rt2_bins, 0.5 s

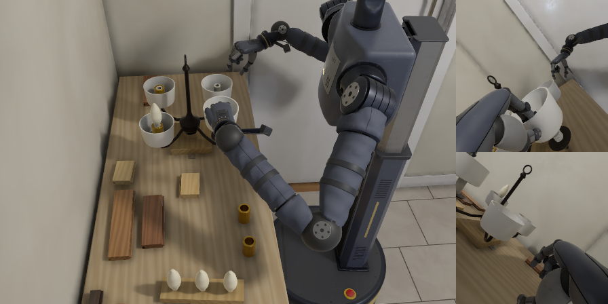R 393 -324 962, 47 24 -85, 76 38 53, 32, tips 15 14 124, 15 79 126, 6 44 74, -10 40 66, -21 39 60. L 426 82 1042, 10 -52 -85, -17 83 -53, 0, tips 15 -38 124, 24 -52 126, 7 -52 125, -10 -43 56, -22 -42 50. Base. Camera 389 1093 1894, 2 -72 -69, -100 -3 0

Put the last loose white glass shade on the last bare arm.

0 128 128 128 128 128 128 170 128 128 128 128 128 128 128 128 128 128 128 128 128 128 128 128 129 118 128 128 128 255 128 128 128 128 128 128 128 128 128 128 128 128 128 128 128 128 128 128
